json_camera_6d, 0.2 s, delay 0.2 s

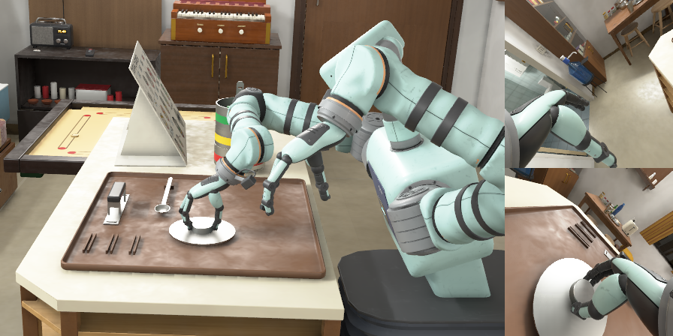R -106 119 1529, -5 94 32, -100 -6 3, 38, tips 13 13 104, 20 64 105, 5 64 105. L 62 45 1024, -5 95 32, 85 -13 51, 81, tips 13 10 103, 18 -89 104, 3 -90 105. Base. Camera 640, 5 -94 -33
{"right": {"position": [-0.106, 0.119, 1.529], "rotation": [-0.050, 0.323, -0.945, -0.998, -0.059, 0.032], "gripper": 0.038, "thumb": [0.013, 0.013, 0.104], "index": [0.020, 0.064, 0.105], "middle": [0.005, 0.064, 0.105]}, "left": {"position": [0.062, 0.045, 1.024], "rotation": [-0.520, -0.300, 0.800, 0.853, -0.129, 0.506], "gripper": 0.081, "thumb": [0.013, 0.010, 0.103], "index": [0.018, -0.089, 0.104], "middle": [0.003, -0.090, 0.105]}, "base": [0.000, 0.000, 0.000]}

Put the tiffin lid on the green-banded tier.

{"right": {"position": [-0.104, 0.084, 1.519], "rotation": [-0.050, 0.323, -0.945, -0.998, -0.059, 0.032], "gripper": 0.023, "thumb": [0.014, 0.032, 0.100], "index": [0.019, 0.053, 0.103], "middle": [0.005, 0.053, 0.102]}, "left": {"position": [0.062, 0.045, 1.024], "rotation": [-0.520, -0.298, 0.800, 0.853, -0.129, 0.506], "gripper": 0.081, "thumb": [0.013, 0.010, 0.103], "index": [0.018, -0.089, 0.104], "middle": [0.003, -0.090, 0.105]}, "base": [0.000, 0.000, 0.000]}
